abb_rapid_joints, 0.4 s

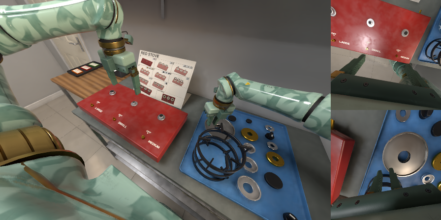R joints 99 0 -107 63 -106 91 -5, 532 21 101, 0 0 -100, 63 -77 0, 20. L joints 157 72 -131 121 153 -119 85, 357 354 294, 0 0 -100, 0 -100 0, 110. Torso joints 347. Base. Head 31 45. Camera 132 42 526, 60 36 -71, 52 -86 0
T_ROB_R: MoveAbsJ [99.1,-0.4,-106.9,62.5,-106.3,90.9,-5.1], vmax, fine, tool0;
T_ROB_R: g_MoveTo 19.6;
T_ROB_L: MoveAbsJ [157.1,72.4,-131.4,121.4,153.1,-119.4,84.6], vmax, fine, tool0;
T_ROB_L: g_MoveTo 110.0;
Set_torso [347.4];
Set_base [0.0,0.0,0.0];
Set_head [31.2,45.4];

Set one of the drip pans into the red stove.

T_ROB_R: MoveAbsJ [98.6,-0.3,-107.0,62.6,-106.7,90.2,-4.2], vmax, fine, tool0;
